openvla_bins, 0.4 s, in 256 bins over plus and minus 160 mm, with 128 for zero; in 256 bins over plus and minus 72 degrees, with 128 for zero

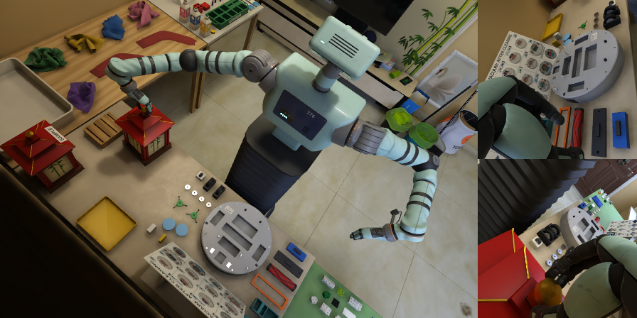R -413 -214 1223, -22 49 85, 85 51 -7, 28, tips 13 18 105, 20 59 106, 5 60 105. L 465 307 1107, -23 48 85, 97 8 22, 18, tips 13 -18 104, 13 -60 106, 5 -37 63. Base. Camera 1320, 22 -48 -85

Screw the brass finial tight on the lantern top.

128 128 128 128 128 128 21 129 139 125 127 122 127 128 123 127 128 128 128 128 128 128 57 128 128 128 128 128 128 128 128 128 128 128 128
